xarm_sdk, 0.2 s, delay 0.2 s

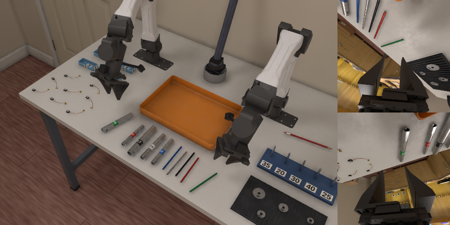R 422 -207 104, 53 0 -85, 13 99 8, 55. L 437 267 87, 51 -12 -85, -39 85 -36, 42. Camera 1043 481 958, -56 -39 -73, -58 82 0
right.set_servo_cartesian([422.1, -206.5, 103.5, 174.8, 31.3, 169.9])
right.set_gripper_position(623)
left.set_servo_cartesian([436.7, 266.5, 87.2, -157.1, 22.7, -146.0])
left.set_gripper_position(476)

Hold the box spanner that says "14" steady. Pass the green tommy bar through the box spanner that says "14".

right.set_servo_cartesian([434.7, -185.7, 91.7, 175.9, 31.5, 166.1])
left.set_servo_cartesian([449.3, 262.6, 73.6, -163.9, 28.6, -163.8])
left.set_gripper_position(479)
